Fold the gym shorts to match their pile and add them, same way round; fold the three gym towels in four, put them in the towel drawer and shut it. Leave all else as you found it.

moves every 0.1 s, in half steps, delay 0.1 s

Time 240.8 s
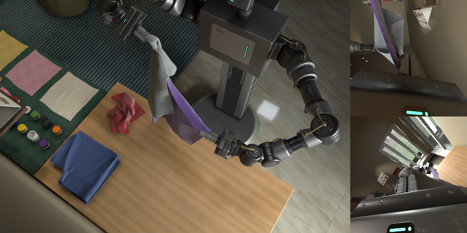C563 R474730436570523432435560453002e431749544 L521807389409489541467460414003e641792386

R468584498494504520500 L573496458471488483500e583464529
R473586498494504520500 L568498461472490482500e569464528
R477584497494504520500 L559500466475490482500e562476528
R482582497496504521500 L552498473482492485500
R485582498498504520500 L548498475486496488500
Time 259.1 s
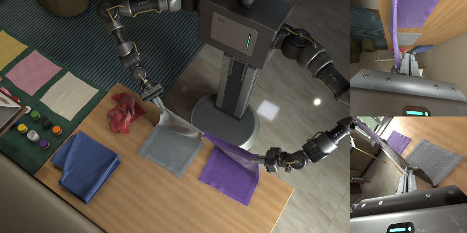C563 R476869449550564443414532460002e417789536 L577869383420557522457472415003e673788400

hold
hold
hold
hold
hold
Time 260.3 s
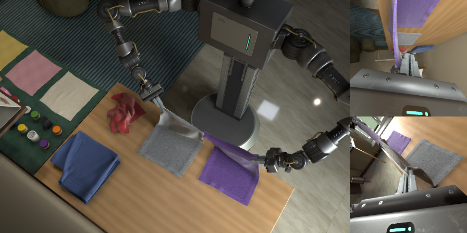C563 R476869449550564443414532460002e417789536 L577869383420557522457472415003e673788400

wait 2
R495494496 L497494495497502502500
R491486489 L493486488492506507500
R488476479497500499500 L488476477487508513500
R483472473496500500500 L485470472484510517500
R479464469494500501500 L480464468482512520500
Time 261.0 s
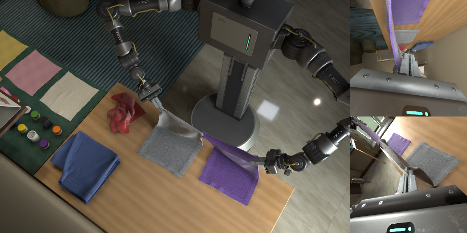C563 R473864444550563441414531459002e417787536 L574864378417551522455459421003e672788400

R478460467494500501500 L479460466479514522500
R478458467495502499500 L478458464477516523500
R476456465495502499500 L478456464477516523500
R476456465494500501500 L479458466478514525500
R478458467494500501500 L479458466478514525500
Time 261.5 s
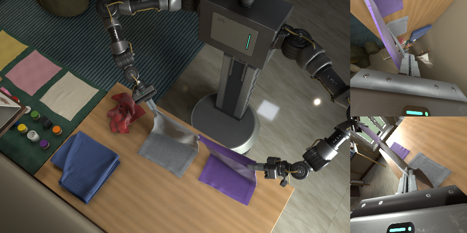C563 R468854436550561438414528458002e417783534 L569854369411538524456437436003e668789397

R478456467494500501500e503476489 L479456466477514523500
R478454467494502501500e503474489 L479454466477512523500
R478454467494502501500 L479454466475508524500
R476456468494502501500 L481456465476506526500
R476454468494500501500 L478456464476506526500
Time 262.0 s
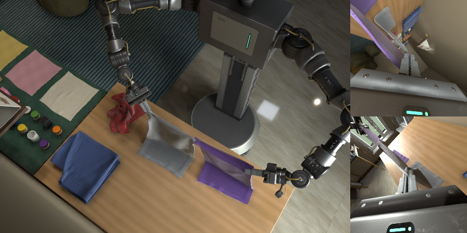C563 R461841427549558434413524457002e418777531 L563841360406522527468416457003e662792394

R478454467494500501500 L478454464476506526500
R478454467494502501500 L479454466475504524500
R478452467494502501500 L482452466475504524500
R480450470494500501500 L483450468476506526500e464524487
R479448473494500501500 L484448470474506527500e457526487
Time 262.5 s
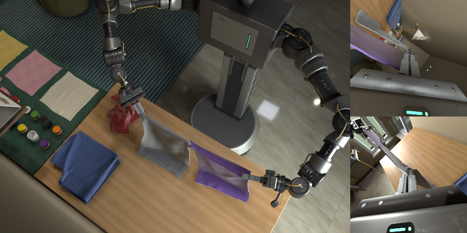C563 R456830419548555432413521456002e419773528 L558830351404508528485404476003e655797391

R480446475494502501500 L483446473474504527500e458526488
R481444476494502501500 L485444476476502526500e458526493
R483440480494502501500 L488442479476502526500e460526492
R487436482494500501500 L490436480476500526500e461522493
R489436486492500502500 L492438484478498525500e463518492
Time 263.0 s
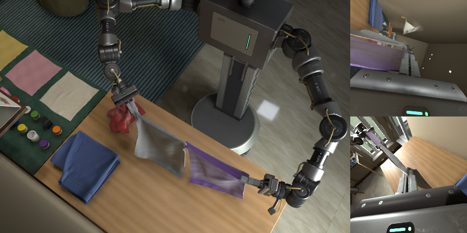C563 R452814412547552428412518455002e420767526 L554814345405491530509400500003e644802389

R491442489 L493442485480498521500
R490452492497502502500 L495454489485498518500
R492466495497502502500 L499466494489498513500
R497480499 L499482498494500509500
L502492499
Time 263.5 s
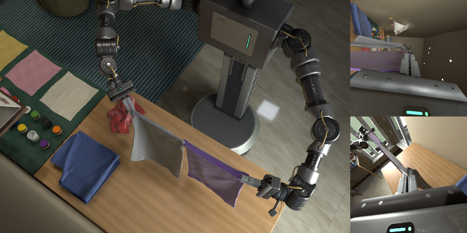C563 R450805410545550426412515456002e421762526 L552805343406483531521403510003e638804388

hold
hold
hold
hold
hold
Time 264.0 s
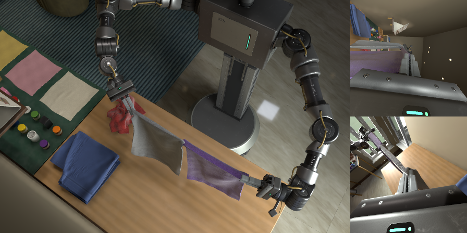C563 R450805410545550426412515456002e421762526 L552805343406483531521403511003e638805388

hold
hold
hold
hold
hold
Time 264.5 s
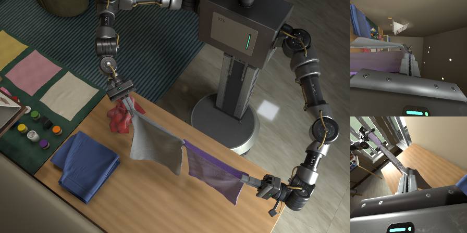C563 R450805410545550426412515456002e421762526 L552805343406483531521403511003e638805388

hold
hold
hold
hold
hold
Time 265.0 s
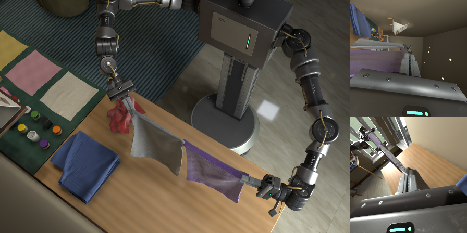C563 R450805410545550426412515456002e421762526 L552805343406483531521403511003e638805388

hold
hold
hold
hold
hold
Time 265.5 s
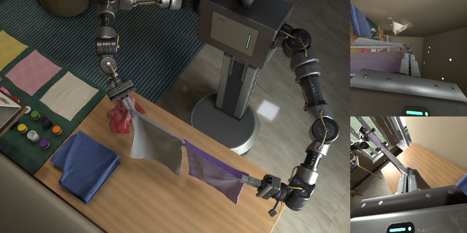C563 R450805410545550426412515456002e421762526 L552805343406483531521403511003e638805388

hold
hold
hold
hold
hold
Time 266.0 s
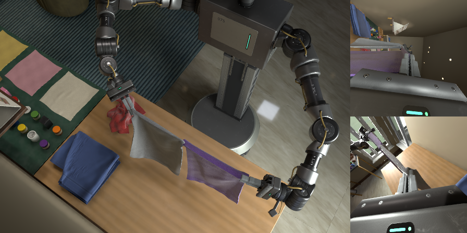C563 R450805410545550426412515456002e421762526 L552805343406483531521403511003e638805388

hold
hold
hold
hold
hold
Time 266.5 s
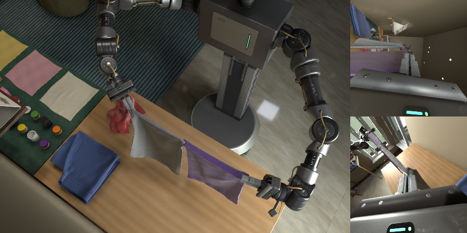C563 R450805410545550426412515456002e421762526 L552805343406483531521403511003e638805388

hold
hold
hold
hold
hold
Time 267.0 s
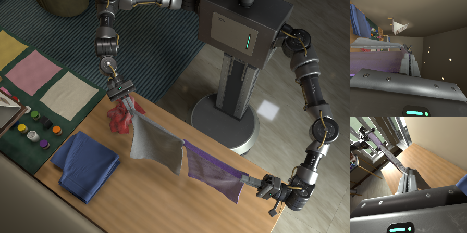C563 R450805410545550426412515456002e421762526 L552805343406483531521403511003e638805388

hold
hold
hold
hold
hold
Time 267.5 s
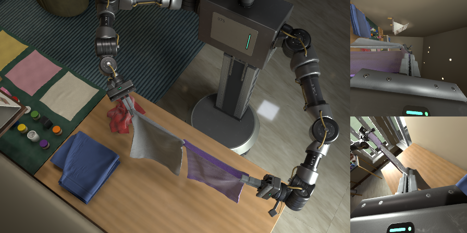C563 R450805410545550426412515456002e421762526 L552805343406483531521403511003e638805388

hold
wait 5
R498512501 L503508501
R498524501e499508498 L502520499
R498538501e498516497 L500534500
R497546502e496522498 L500544500e476538507
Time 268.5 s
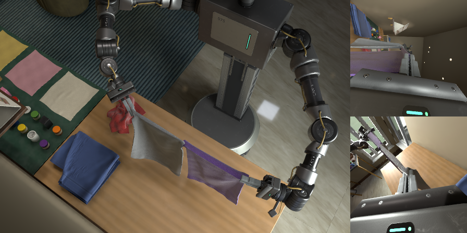C563 R450809410545550426412515456002e421764525 L552809343406483531521403511003e636808388

R500554507e496526500 L504550507502500499500e476538507
R507556515502500499500 L508554514504502495500
R516554526503500498500 L517552525506504494500
R521552539503500498500 L526550536508504493500
R523550542503500498500 L528548539511504491500
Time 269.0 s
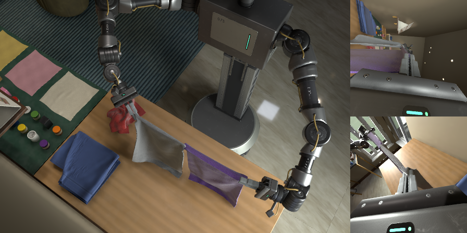C563 R454824415546551428412517456002e419770527 L556823348406486532517402506003e636815391

R525550541506498499500 L527548540512504488500
R524550539508498498500 L525548537511504487500
R521552539508500498500 L526550536512506486500
R522550540508500498500 L526548538515506486500
R523546542506498499500 L527546540515504486500
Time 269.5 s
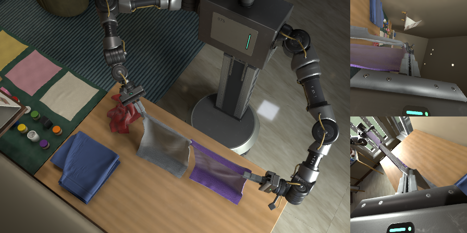C563 R460836424548555432413522456002e418775531 L562836357406493534506400494003e645813392

R526546543506498499500e497512514 L527546540512504486500
R525546541508500498500 L528546539512506486500
R525548541508500498500 L528548539514506484500
R525550541508500498500 L528548539514504484500
R523550542508500498500 L527548540514502484500
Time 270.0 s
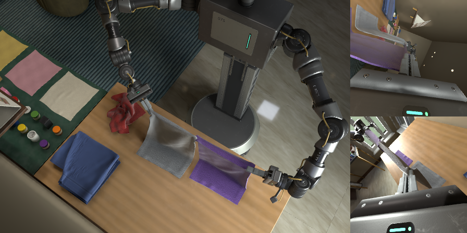C563 R466848434549558435413526457002e417780534 L568848367407500537493401484003e652809393

R523548542508500498500 L527546540514504484500
R525546541508498498500 L528548539513504483500
R525548541509500499500 L528548539513502483500e524486504
R525548541509500499500 L526548538514502484500e522488505
R525548541508500498500 L526548538514502484500
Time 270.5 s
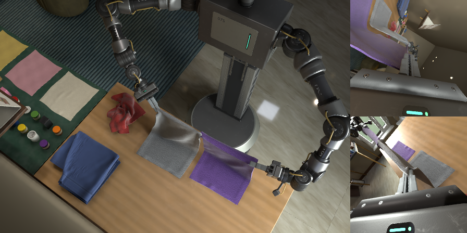C563 R472859443550562439414529459002e417785537 L574858376408507539482405475003e656806394

R524544539506500499500e500518504 L525544537512502486500
R519540535506500499500e500516504 L522538533511502487500
R517530527e501514502 L518530526509502488500
R512522521503500498500 L514524519508502490500
R507512512 L511514510
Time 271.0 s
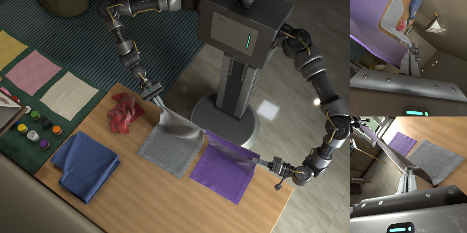C563 R477868450551564442414532460002e417789538 L579867384410513542471410467003e658806395

hold
R498500501 L503500501
hold
hold
hold
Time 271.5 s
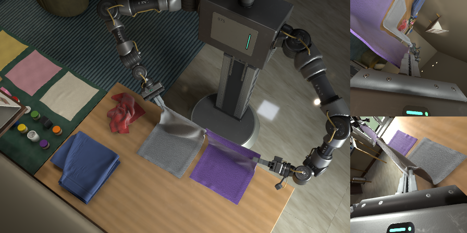C563 R477868451551564442414532460002e417789538 L579868384410513542471410467003e658806395

hold
hold
hold
L500502500
R495504496502502499500 L497506495501498495500
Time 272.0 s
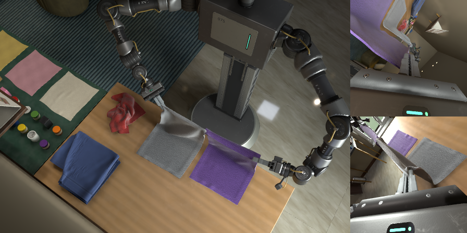C563 R477868451551564442414532460002e417789538 L579868384410514542471410467003e658806395

R490510487505506497500 L493512488502494492500
R484518477507510496500 L489522478503492489500
R480524470508512493500 L485528472503488486500
R476528465508514493500 L481534469506486482500
R473530463509516492500 L479536466506484480500
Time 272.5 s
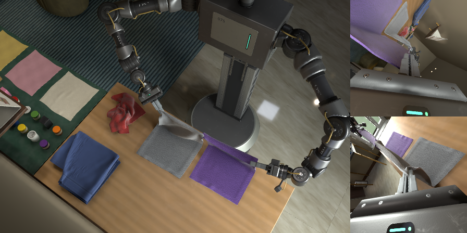C563 R473873444549565442413538469002e418792533 L576874378409522535465414462003e655806393

R473532463509518492500 L479538466505484478500e490494495
R473534463509518492500 L480538468504482479500
R474534464510518494500 L483538468504482479500
R473536463510518494500 L483536468506484480500e487496494
R474536462509516492500 L483536468506484480500
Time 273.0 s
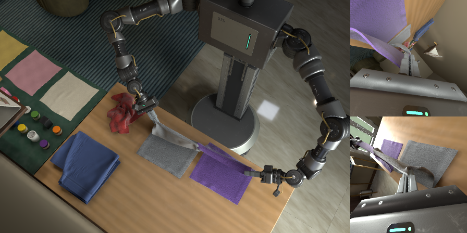C563 R466883434544567441412547487002e420798525 L570884369410538522456425451003e651805392

R475536463509516492500 L481536469505484481500
R473536463508516493500 L482534471506482482500
R474536464508516493500 L483532473507482484500e484506496
R474536464508516493500 L483532473507484484500e485508498
R476536465508516493500 L483532473506484482500
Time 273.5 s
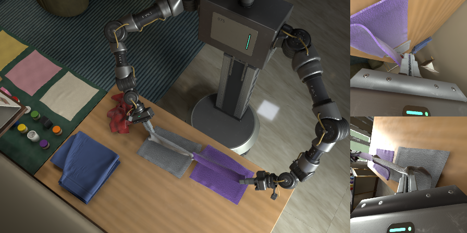C563 R460892425542568440415553501002e425805517 L565893362414549512454433442003e646807391

R476538465508514493500 L484534474506484482500
R476540465506514494500 L485536476507482484500
R476542468506516494500 L485538476507482484500
R477542470508518493500 L485540476507482484500
R481542472508516493500 L485540476507480484500e474520499
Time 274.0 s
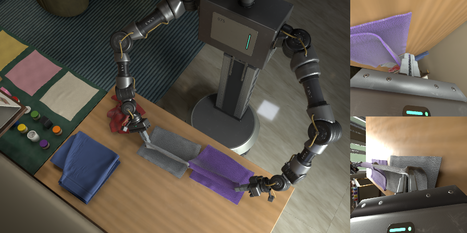C563 R454902416538569439420557515002e431814508 L561902356420561503454444431003e639809389

R482544474508516493500 L488544479508480483500e476522503
R483542475508516493500 L490544483508482486500e474522504
R483540480506514494500 L490538483506484487500
R486532485504512495500 L493532488505486490500
R491522489502508496500 L495522491505490492500
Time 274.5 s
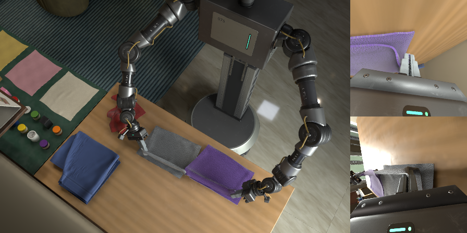C563 R450913410535571439426561528002e440823501 L557913352428570496459453421003e632815390

R495510496
L500502500501498497500
R498498501500502500500
hold
L502500499
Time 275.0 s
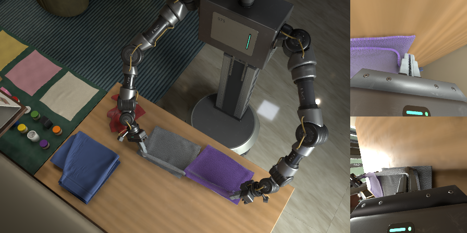C563 R450914409534571438427561530002e441824500 L557914351430571495460455420003e630816390

R497500499 L502502499
R497502499500502500500 L504504500500498500500
R497504499 L505506501
R497504499 L505506501
hold
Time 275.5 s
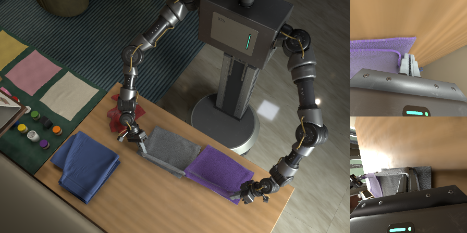C563 R449915409534571438427561530002e442825500 L558916351430571494461455420003e631817391

hold
R497500502
hold
R498500501500502500518 L503500501500498500517
hold
hold
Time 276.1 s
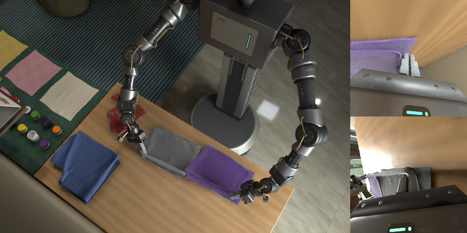C563 R449916409533571438427561530004e442825500 L558916351430571494461455420016e631817391

L500498500
hold
hold
hold
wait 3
R494496509 L512498500
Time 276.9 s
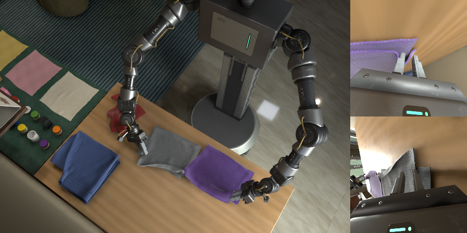C563 R449916409533571438427561531020e442825500 L558916351430571494461455420020e631817391

R488494519500498500500 L523494500500502500503
R480488529 L538490498
R476482533500498500503 L546484495
R471470537 L554474493
R471460537 L557464494
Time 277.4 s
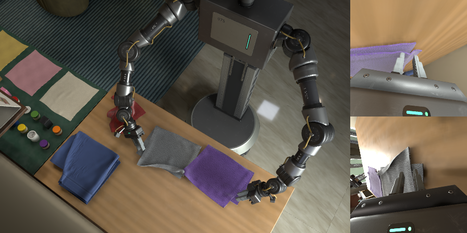C563 R443911417534571438427561530023e435821507 L569911350430571494461455420023e639813391

R474454534500500500500e460456538 L552456494
R479450534500502500506e461454540 L549454496503498501506
R484450535501514497500e461458552 L543452497511490498500
R490452537503526493505 L539456502519482496507e545460505
R492448537502532492500 L534456505525478494500e546464510
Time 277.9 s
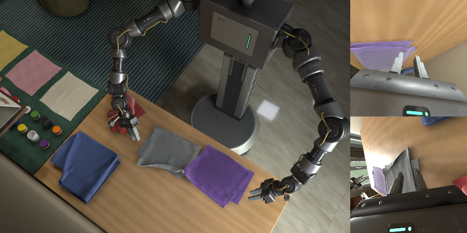C563 R438898426528571435433562540034e425810520 L581900349432573495468463413034e651802391

R497448542502534492504 L532456506526478493504e541468510
R503450540502530492500 L527458507525480494500
R508456537503526493500 L522464505521482496500
R508466528503522493500 L515472505517486497500
R507476519501516495500 L509480504512490497500
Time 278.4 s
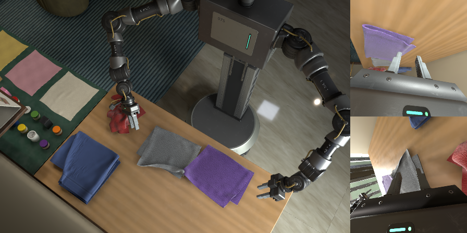C563 R440887435515571431448565556038e419804535 L587890351435576498481481404038e660795393

R503488510 L504490502
R500496504500502500500 L501498502502498499503
hold
hold
hold
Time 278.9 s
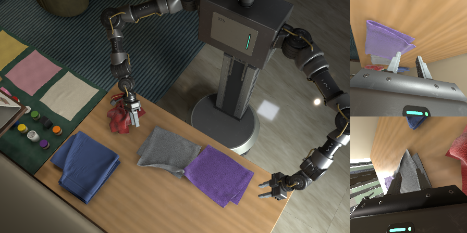C563 R440886436514571431450565557038e419803537 L587889351436577498483483403041e660794393

hold
R500504500 L500504500
R500518500e501516497 L500518500e499516498
R500534500e499534498 L500534500e499534498
R500546500e500546500 L500546500e500546500
R499546498e502546499 L499546498e497546499
R500542500e502542499 L500542500e497540499
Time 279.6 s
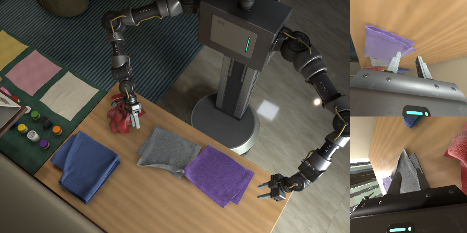C563 R440895436514571431450565557038e419812536 L587898351436577498483483403041e660802393

R501528502e498532501 L501528502e503532501
R501512502
L500500500
hold
hold
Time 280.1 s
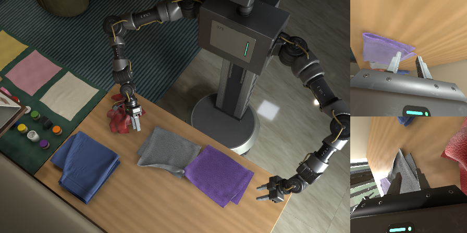C563 R440898436514571431450565557038e419815537 L587902351436576498483483403041e660806393

hold
R501502495502498503500 L493502500502494499500
R503504486502496508500 L484502500503488498500
R507508477506492513500 L474504499503482498500
R508512471508490516500 L467506496505476497500
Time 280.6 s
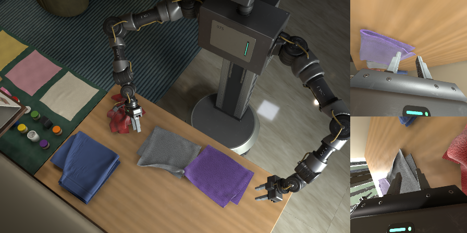C563 R441899433513573433445561556038e420815533 L584902351437577494490485402041e659806393

R509512464507488519500 L457508495506470499500
R509512462508486521500 L455508495506468499500
R510512459509486523500 L454508497508466498500
R510512459509486523500 L454508498507466496500
R508512460509486523500 L454508497507466496500
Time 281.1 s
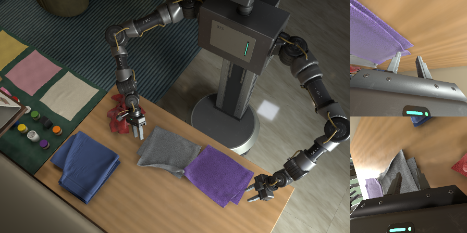C563 R443902423506580440428545552038e424814517 L573905350442580482519491402041e653809391

R509512462509486523500 L454508498507466496500
R509512462509486523500 L454508498508466498500
R508512460507486524500 L455508499506466499500
R510512459507486524500 L457508498507466496500
R511512460509488523500 L454508498507466496500
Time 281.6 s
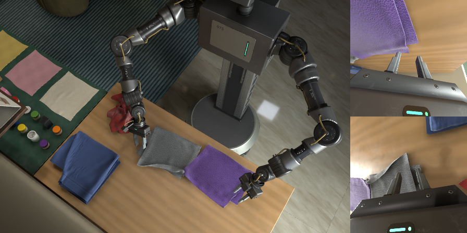C563 R445906413497584446414525545038e431813501 L561907349452583471547496412041e642812388

R508512460509488523500 L454506497507466496500
R508512460509486523500 L455508499507468496500e438508491
R508510463508488521500 L460506499505470497500e439506492
R508508467506490517500 L464506498505472497500e443506495
R506506475504492514500 L472504500503478498500e456504496
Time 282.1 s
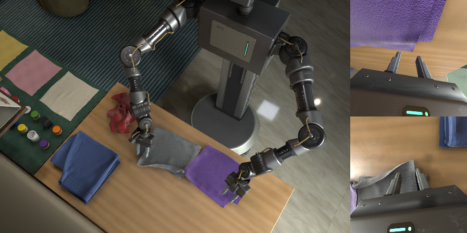C563 R447909403486586452407506536038e442813486 L550909349464586464570499429041e627814386

R504504484505492511500 L479502501503484498500
R502502492
L496500500
L502502499500500500500
R500498500
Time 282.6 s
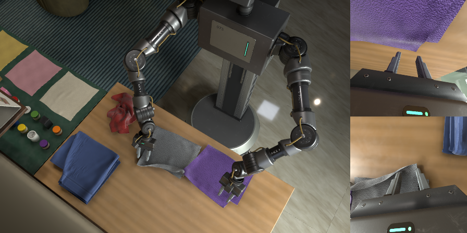C563 R448909400484587453406500533038e446814483 L547909349467587463575500434041e622815386

hold
R498504497 L496504498500498500500
R499510494 L494510494
R497518490502498499500 L491516489502498499500
R496522486 L489522486503496498500
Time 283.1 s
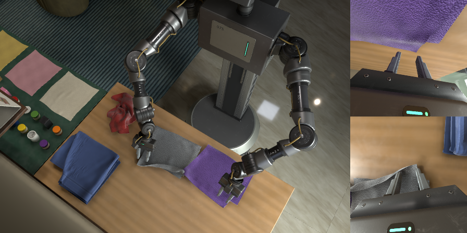C563 R447911399484587453405500532038e447815482 L546911348468587463576500435041e620816386

R496528486504498500500 L489526486503496498500
R495530489504498500500 L490530487502496496500
R497530490502498499500 L493530488501496497500
R496528493500498500500 L496528493
R498522497 L498522497
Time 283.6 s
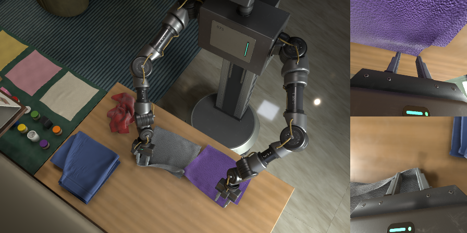C563 R446919396486588455405500531038e454822479 L544919344471588463578500437041e613821387

R499514498 L498516497
R502508499 L499508498500500500497
R500506500
hold
hold
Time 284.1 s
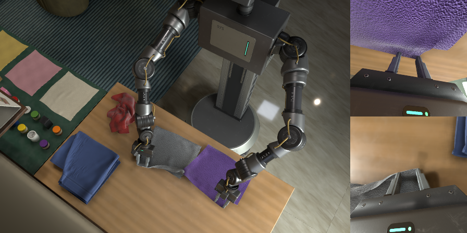C563 R446920396486588455405500530038e455823478 L543920344470588463578500437038e612823388

hold
hold
R500506500502500499493 L502508499500500500494
hold
hold
hold
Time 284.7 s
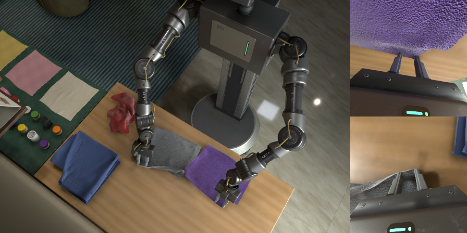C563 R446920396486588455405500530032e455823478 L543920344470588463578500437032e612823388

R499506498501500502493 L503508501501500497492
hold
L502508499
hold
R498506501502500499493 L502508499502500499493
hold
